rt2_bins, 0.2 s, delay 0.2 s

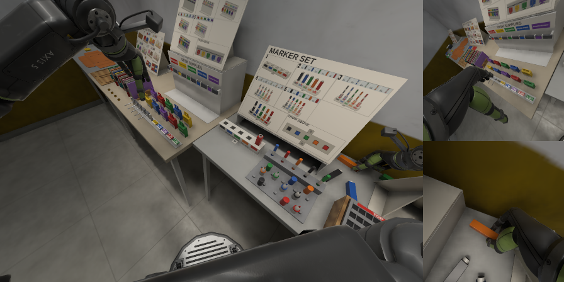R 266 -665 19, 16 30 -94, 44 -88 -20, 7, tips 15 29 124, 16 60 125, 7 43 71, -10 40 63, -21 39 57. L 555 98 300, 0 0 -100, -100 0 0, 96, tips 15 12 123, 21 -106 124, 4 -106 125, -13 -107 122, -28 -104 102. Base. Camera 97 -19 523, 64 -14 -75, -21 -98 0

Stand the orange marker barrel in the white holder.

0 125 124 169 128 130 130 255 128 128 128 128 128 128 128 128 126 128 128 126 128 128 127 128 128 128 128 128 128 0 128 128 128 128 128 128 128 128 128 128 128 128 128 128 128 128 128 128
